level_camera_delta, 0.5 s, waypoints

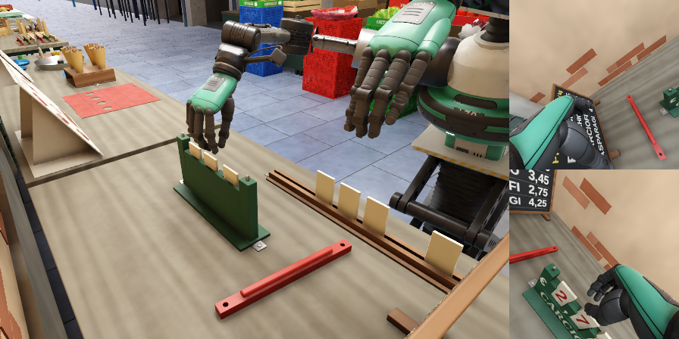R -85 307 631, -4 100 -4, -57 -5 -82, 11, tips 16 33 125, 21 60 126, 4 58 125, -13 55 122, -28 56 109. L 162 167 431, 0 100 0, 75 0 67, 96, tips 15 12 123, 21 -106 124, 4 -106 125, -13 -107 122, -28 -104 102. Camera 1292, -1 50 86, 100 3 0

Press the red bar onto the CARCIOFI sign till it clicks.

R563499413503434499532t499484500i500516499m500518500r501521500l500523500 L499501500
